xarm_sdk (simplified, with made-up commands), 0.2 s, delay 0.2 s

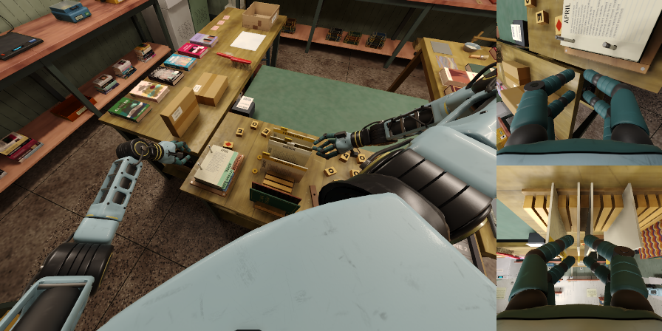R 323 -503 163, 55 44 -71, -63 78 0, 13, tips 18 -15 131, 19 14 131, -19 14 131, -19 -14 131. L 596 2 148, 27 -54 -80, -63 53 -57, 11, tips 19 13 131, 19 -14 131, -19 -14 131, -19 14 131. Base. Head -30 60. Camera 111 -36 739, 43 -25 -87, -50 -87 0
right.set_servo_cartesian([322.7, -502.7, 163.0, -179.9, 45.0, -141.0])
right.set_gripper_position(96)
right.move_thumb(18.5, -14.6, 131.0)
right.move_index(18.6, 14.2, 131.2)
right.move_middle(-18.6, 13.8, 130.5)
right.move_ring(-18.6, -14.4, 131.5)
left.set_servo_cartesian([595.7, 1.8, 148.4, -144.3, -11.3, -137.9])
left.set_gripper_position(83)
left.move_thumb(18.6, 13.4, 131.1)
left.move_index(18.6, -13.7, 130.8)
left.move_middle(-18.6, -13.7, 130.8)
left.move_ring(-18.6, 13.6, 130.9)
base.move(0.0, 0.0, 0.0)
head.move(-30.0, 60.0)

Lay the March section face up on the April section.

right.set_servo_cartesian([330.7, -495.6, 153.9, -179.9, 45.0, -141.0])
right.move_middle(-18.6, 13.3, 130.5)
left.set_servo_cartesian([595.9, 1.7, 148.4, -144.3, -11.3, -137.9])
left.set_gripper_position(86)
left.move_thumb(18.6, 13.6, 131.2)
left.move_index(18.6, -13.8, 131.3)
left.move_middle(-18.6, -13.9, 131.3)
left.move_ring(-18.6, 13.7, 131.3)
base.move(-0.1, 0.1, 0.0)
